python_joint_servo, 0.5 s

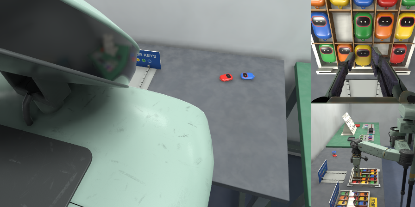R joints -97 91 83 126 85 95 151, 546 219 39, 0 0 -100, 0 100 0, 39. Torso joints 617. Base. Camera 28 -192 736, 60 27 -75, 31 -95 -9
arm.servo_j([-1.698, 1.593, 1.440, 2.194, 1.475, 1.662, 2.637])
arm.gripper.move(0.039)
torso.move(0.617)
base.move(0.000, 0.000, 0.000)

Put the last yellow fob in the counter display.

arm.servo_j([-1.699, 1.595, 1.442, 2.192, 1.474, 1.660, 2.581])
arm.gripper.move(0.053)
